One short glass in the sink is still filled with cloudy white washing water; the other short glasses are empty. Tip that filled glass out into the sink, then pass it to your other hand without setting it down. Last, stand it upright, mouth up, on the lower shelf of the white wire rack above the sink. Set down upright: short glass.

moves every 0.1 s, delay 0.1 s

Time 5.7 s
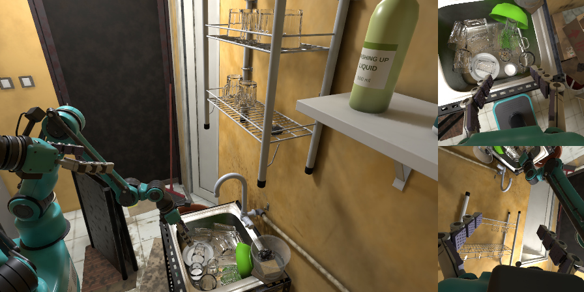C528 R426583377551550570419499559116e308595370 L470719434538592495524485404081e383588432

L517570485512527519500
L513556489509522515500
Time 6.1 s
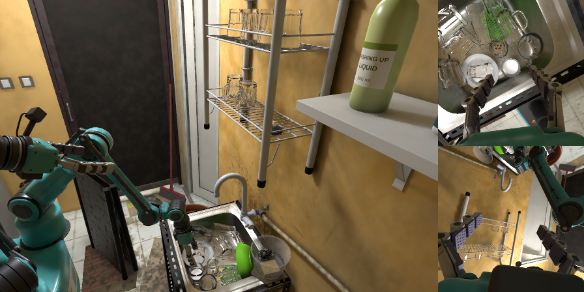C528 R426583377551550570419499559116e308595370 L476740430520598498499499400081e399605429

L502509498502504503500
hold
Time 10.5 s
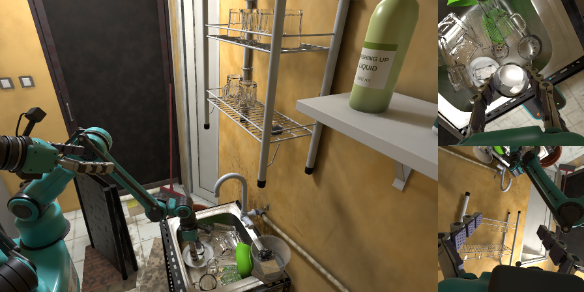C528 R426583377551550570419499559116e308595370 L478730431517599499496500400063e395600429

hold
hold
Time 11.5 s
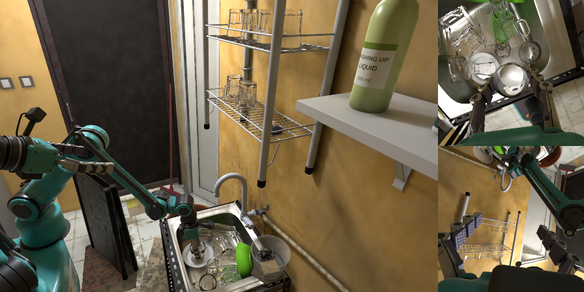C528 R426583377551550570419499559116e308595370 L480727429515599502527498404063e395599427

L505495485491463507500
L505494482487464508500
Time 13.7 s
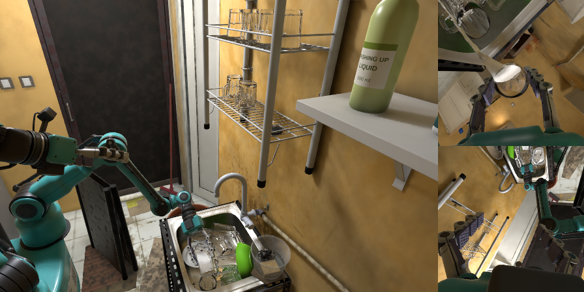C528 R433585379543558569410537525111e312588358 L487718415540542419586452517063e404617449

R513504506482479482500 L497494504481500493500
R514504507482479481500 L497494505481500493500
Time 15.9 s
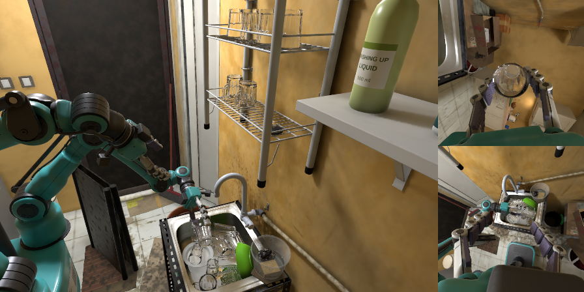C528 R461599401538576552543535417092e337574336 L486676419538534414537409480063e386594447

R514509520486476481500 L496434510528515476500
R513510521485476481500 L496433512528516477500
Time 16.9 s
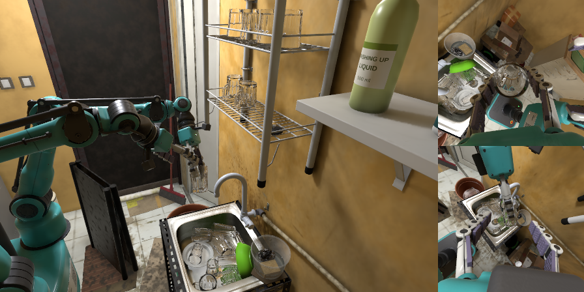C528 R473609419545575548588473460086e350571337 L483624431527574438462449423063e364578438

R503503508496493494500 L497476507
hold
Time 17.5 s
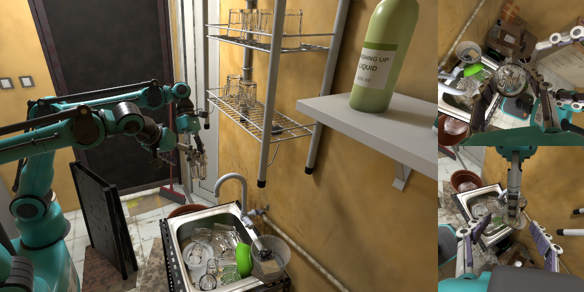C528 R474610421546575548588467466086e351571338 L482619433526576441455456422063e364578438

R499499500
R501502502
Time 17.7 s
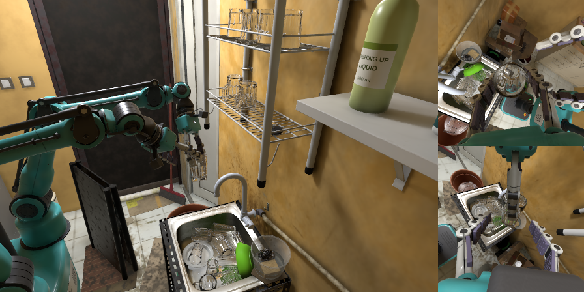C528 R474610421546575548588467466086e352571338 L483619433526576441455456422063e364578438

R504508506
R510515511
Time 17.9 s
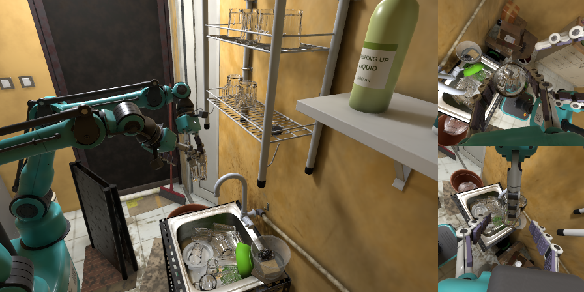C528 R475611422546575548588467466086e352571338 L482619433526576441455456422063e364578438

R514522515499500500497
R517527518 L499498500500501500500
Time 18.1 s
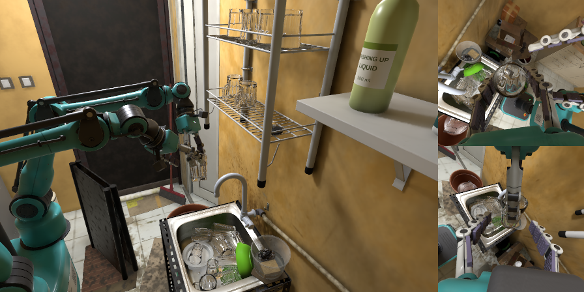C528 R478615425546575548588467466083e355570339 L482619433526577441455456422063e364578438

R518528519499499499493
R515525517
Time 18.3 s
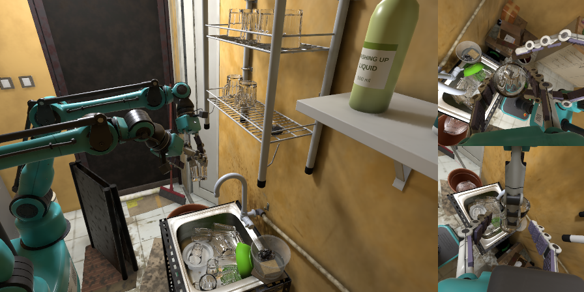C528 R480619427546575547588467467078e358570341 L483619433526577441454456423063e364578438

R512520513
R507513509500500500500
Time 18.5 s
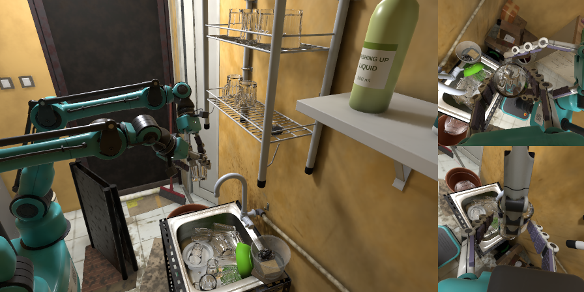C528 R482623430546575548588466467078e361570343 L483619433526577441454456423063e364578438

R504507505
hold
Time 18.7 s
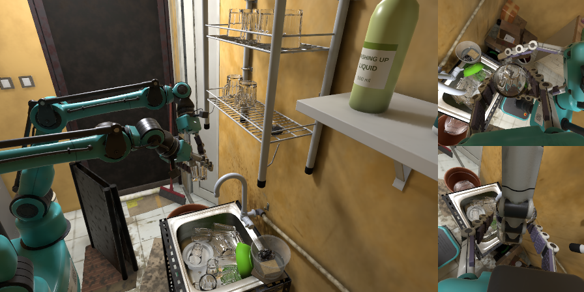C528 R484625431546575548588466467078e363570344 L483619433526577441454456423063e364578438

R500500501500500500497
hold
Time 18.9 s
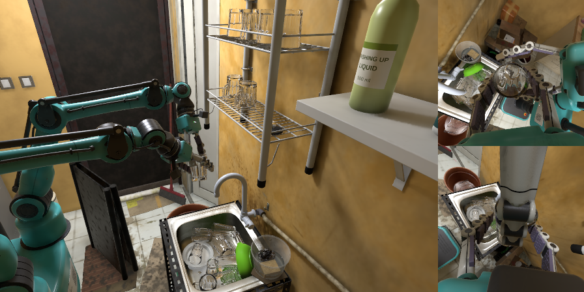C528 R484625431546575548588467467078e363570344 L483619433526577441454456423063e364578438

R499499500500500500460
R499499500500500500460
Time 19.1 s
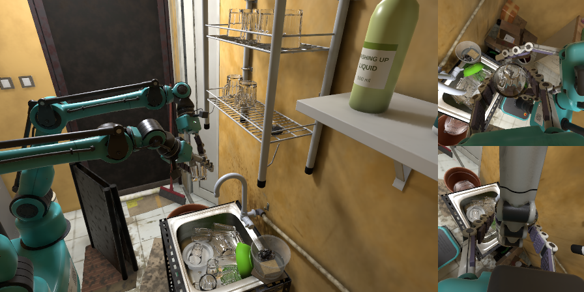C528 R484625431546575548588467467063e363570344 L483619433526577441454456423063e364578438

R499499499500500500460
R499498499500500500490
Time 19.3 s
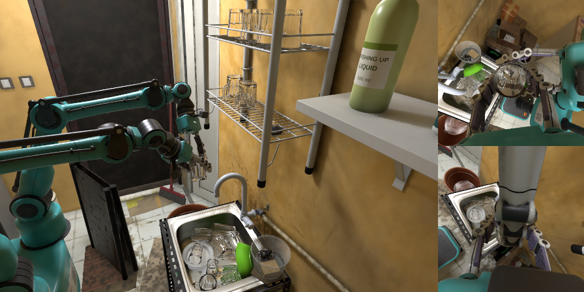C528 R484625431546575548588467467057e363570344 L483619433526577441454456423063e364578438

R499498499500500500490
R499498500500500500490
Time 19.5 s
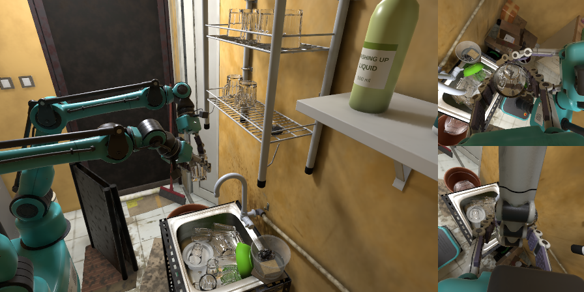C528 R484625431546575548588467467057e363570344 L483619433526577441454456423063e364578438

hold
hold
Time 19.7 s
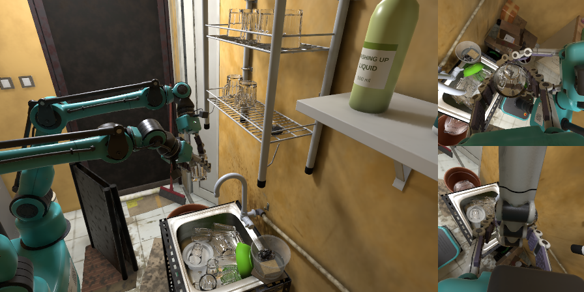C528 R484625431546575548588467467057e363570344 L483619433526577441454456423063e364578438

hold
hold
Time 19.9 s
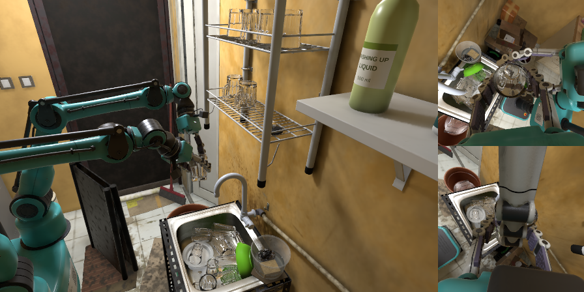C528 R484625431546575548588467467057e363570344 L483619433526577441454456423063e364578438

hold
hold
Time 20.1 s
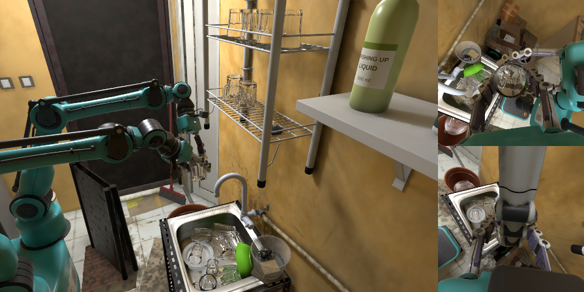C528 R484625431546575548588467467057e363570344 L483619433526577441454456423063e364578438

R498498499
R497497499
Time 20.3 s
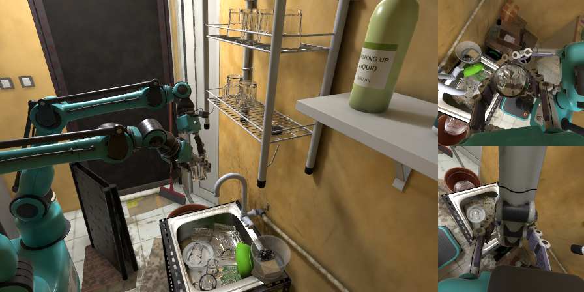C528 R484625431546575548588467467057e363570344 L483619433526577441454456423063e364578438

hold
hold
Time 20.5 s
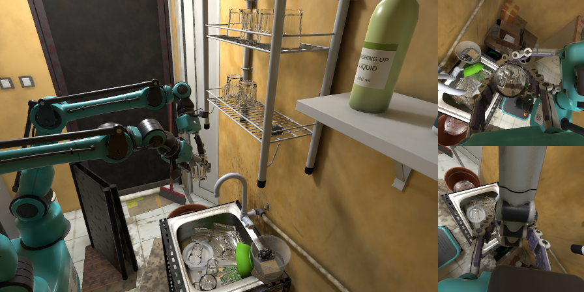C528 R484625431546575547588467467057e363570344 L482618433526577441454456423063e364578438

hold
L499499500500499500515
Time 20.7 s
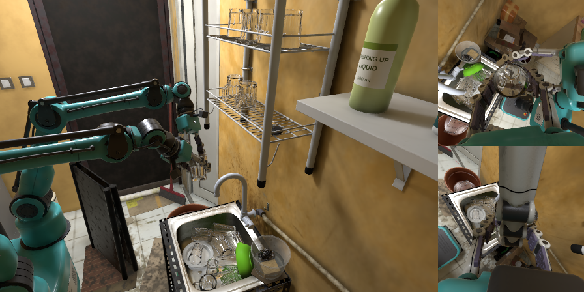C528 R484625431546575547588467467057e363570344 L482618433526577441454456423063e364578438

hold
L499499499
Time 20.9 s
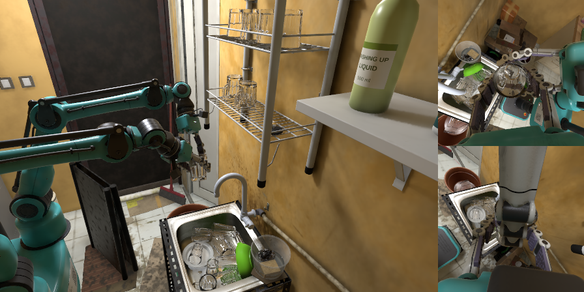C528 R484625431546575547588467467057e363570344 L482618433526577441454456423077e364578438

hold
hold
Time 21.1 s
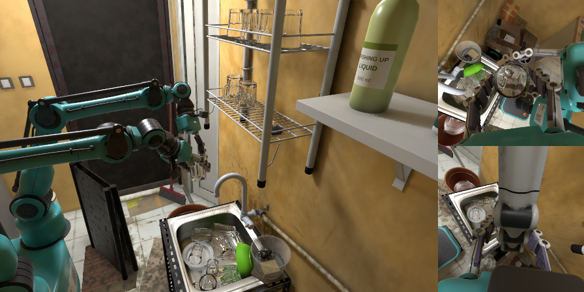C528 R483625431546575548588467467057e363570344 L482618433526577441455456423078e364578438

L498494503
L496489507
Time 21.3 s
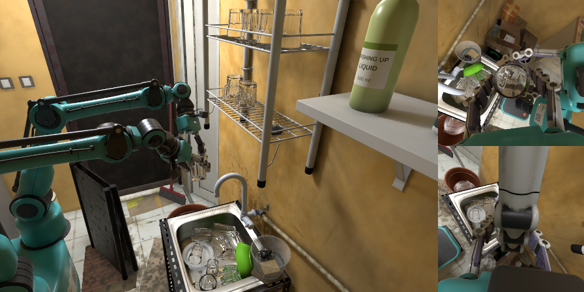C528 R484625431546575548588467467057e363570344 L482618433526577441455456423078e364578438

L491478517
L486469526
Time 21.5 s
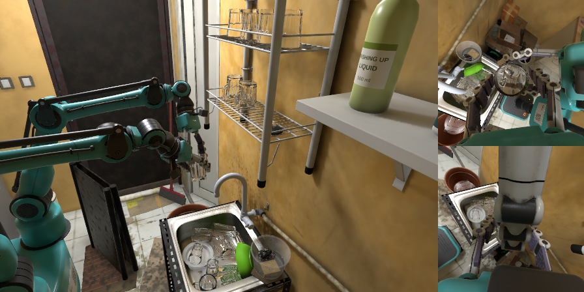C528 R484625431546575548588467467057e363570344 L482616435526577441455456422078e364578438

R499493500501501500500 L479463535
R499485500502502500500 L473463542
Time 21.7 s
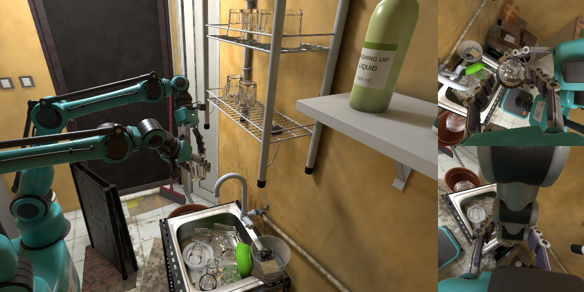C528 R484625431546575548588467467057e363570344 L479610440526577441455456422078e364578440

R500469500504505499500 L468467545
R501451499506508498500 L466471546
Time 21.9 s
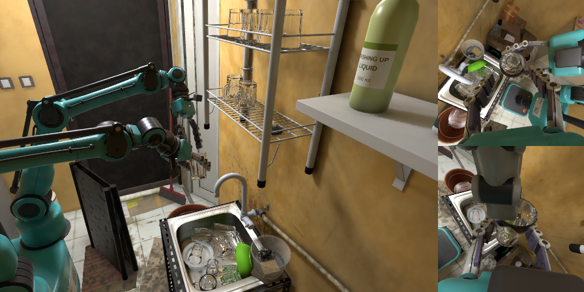C528 R484622431547574548588468465057e363570344 L475605447526577441455456422078e362578442

R503434500509511498500 L469477539
R505423501511513498500 L476483530
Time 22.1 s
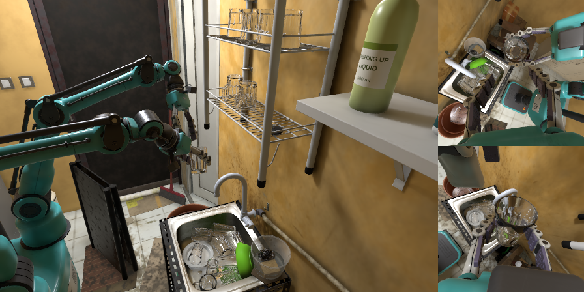C528 R484612431550572548585468459057e361570343 L469601455526576441455456422078e361578444

R510418503514514498500 L484490518
R515417504517515497500
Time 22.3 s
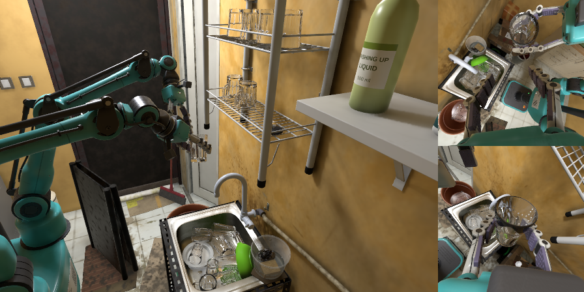C528 R486596432555568549581472448057e362570343 L466599459527576441455456422078e360578445

R522419507520516497500 L497497502
R528422510522518497500
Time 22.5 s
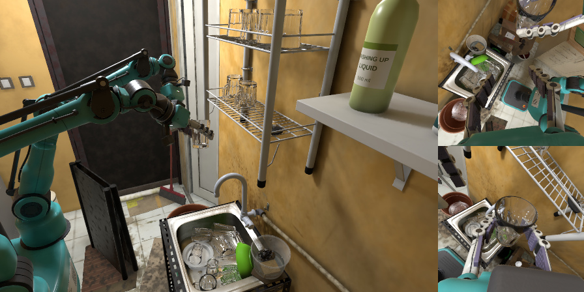C528 R489587433559563550577475441057e363570344 L466599459526576441455456423078e360578445

R537429514524518497500 L499498499
R545439518526518497500
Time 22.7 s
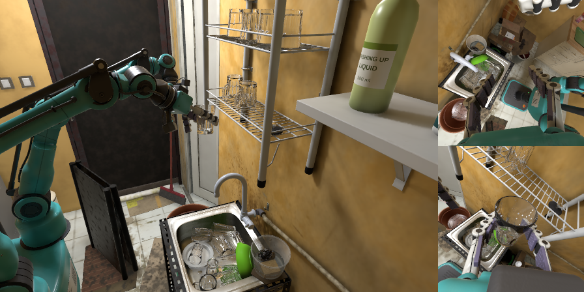C528 R494575435565557551570482431057e368570347 L466599459526577441455456422078e361578445

R552453521523515497500
R554467522519512497500
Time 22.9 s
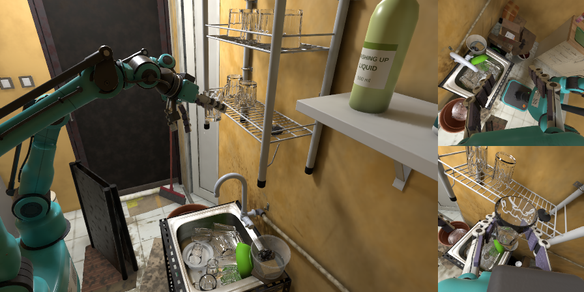C528 R502567438570549552563492423057e374570351 L466599459526577441455456422078e360578445

R554480522512507498500
R551490521507504498500
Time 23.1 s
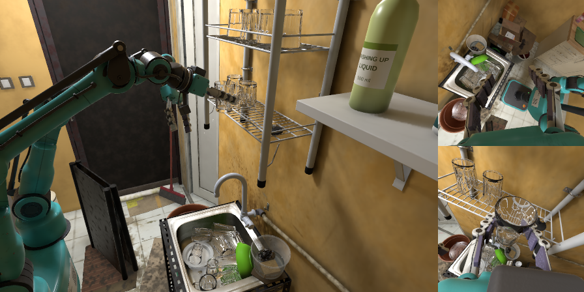C528 R511563442573544552559497419057e381572356 L466599459526577441455456422078e360578445

R548499520
R545506519
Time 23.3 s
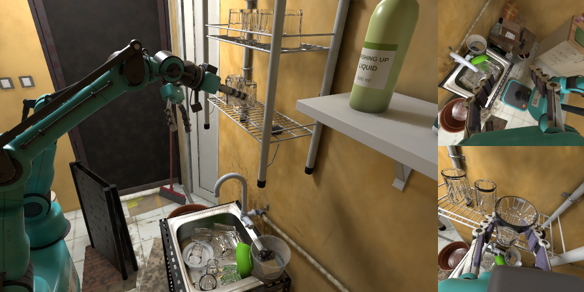C528 R519562445574543552558499419057e389575361 L466599459526577441455456422078e360578445

R539514516
R532520513
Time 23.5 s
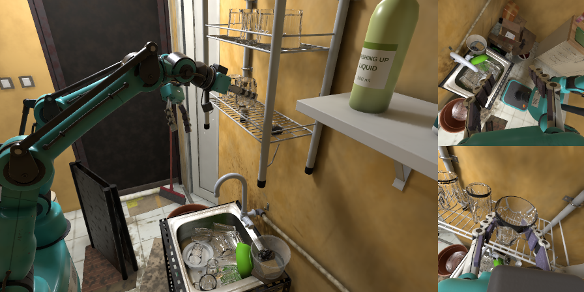C528 R526564448574542552558499418057e396578365 L466599459526577441455456422078e360578445

R523524509
R514525505
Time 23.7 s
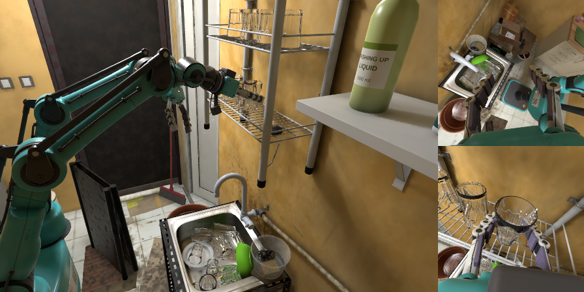C528 R531569451574542552558499418057e399580366 L466599459526577441455456422078e360577445

R507521502
R502516500
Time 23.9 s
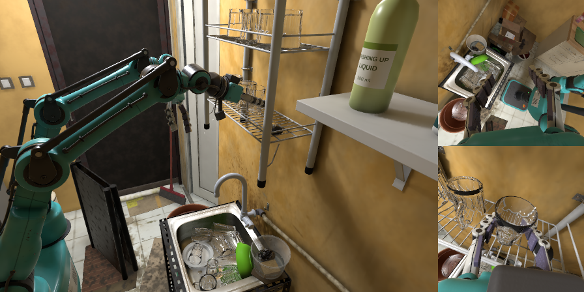C528 R533572451574542552558499418057e399580366 L466599459526577441455456422078e360577445

R500509499
R499504499
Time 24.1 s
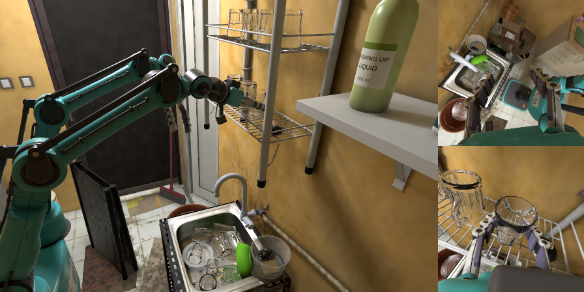C528 R533575451574542552558499418057e399579366 L466599459526577441455456422078e360577445

hold
hold
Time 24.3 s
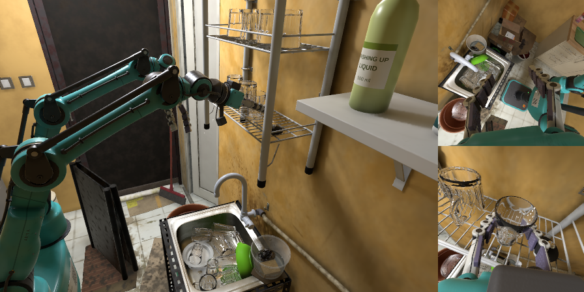C528 R533575451574542552558499418057e398579366 L466599459526577441455456422078e360578445

hold
hold
